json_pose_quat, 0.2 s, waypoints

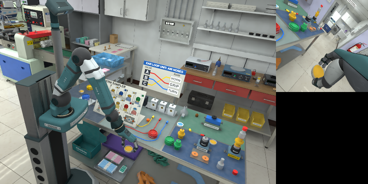R 529 -41 967, 0 0 -100, 99 -12 0, 46, tips 15 13 124, 24 74 125, 6 74 125. Base. Camera 735 -835 1786, -20 86 -47, 96 27 9
{"arm": {"position": [0.529, -0.041, 0.967], "rotation": [0.000, 0.747, 0.665, -0.001], "gripper": 0.046, "thumb": [0.015, 0.013, 0.124], "index": [0.024, 0.074, 0.125], "middle": [0.006, 0.074, 0.125]}, "base": [0.000, 0.000, 0.000]}

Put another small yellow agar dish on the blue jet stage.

{"arm": {"position": [0.529, -0.040, 0.968], "rotation": [0.001, 0.747, 0.664, -0.002], "gripper": 0.031, "thumb": [0.016, 0.028, 0.122], "index": [0.023, 0.067, 0.124], "middle": [0.006, 0.067, 0.123]}, "base": [0.000, 0.000, 0.097]}
